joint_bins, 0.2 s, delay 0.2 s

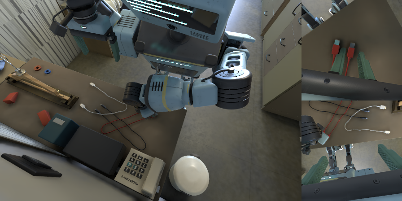R joints 22 141 53 104 -34 99 -130, 368 -226 350, 0 0 -100, 0 -100 0, 110. L joints 149 -5 -110 91 -53 86 31, 387 -39 53, -21 28 -94, 80 60 0, 27. Torso joints 285. Base. Camera 675 51 669, -49 -16 -86, -30 95 -1

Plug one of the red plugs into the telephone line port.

128 128 128 128 128 128 128 255 124 127 125 128 125 125 129 62 128 128 128 128
